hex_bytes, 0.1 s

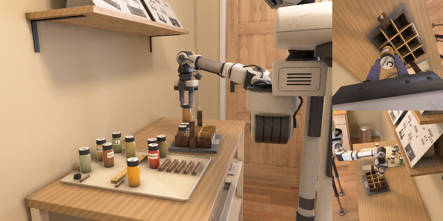R 90 236 1337, 0 100 -1, 77 0 -63, 38. Base. Camera 422, -1 19 98, 100 4 0

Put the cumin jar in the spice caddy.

803800887800800800BF8800800800
